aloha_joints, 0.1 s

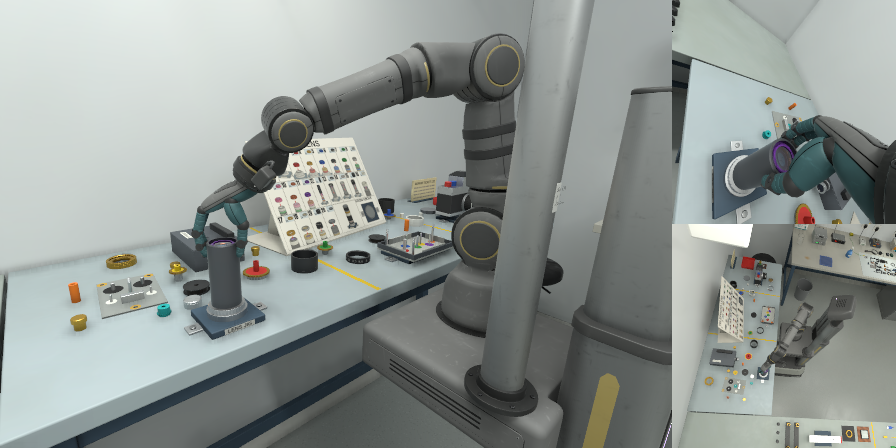R joints -13 2 50 110 -24 36 37, 291 380 120, -1 -1 -100, 76 65 -2, 39, tips 13 13 104, 21 65 105, 4 65 105. Torso joints 462. Base. Camera -226 589 314, 74 -62 -27, -64 -77 2
[-0.225, 0.039, 0.869, 1.924, -0.422, 0.635, 0.648, 0.49, 0.013, 0.013, 0.104, 0.021, 0.065, 0.105, 0.004, 0.065, 0.105, 0.462, 0.000, 0.000, 0.000]

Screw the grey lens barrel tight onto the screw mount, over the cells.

[-0.459, 0.206, 0.845, 1.786, -0.854, 1.075, 1.495, 0.31, 0.017, 0.049, 0.092, 0.018, 0.043, 0.100, 0.005, 0.045, 0.098, 0.462, 0.000, 0.000, 0.000]
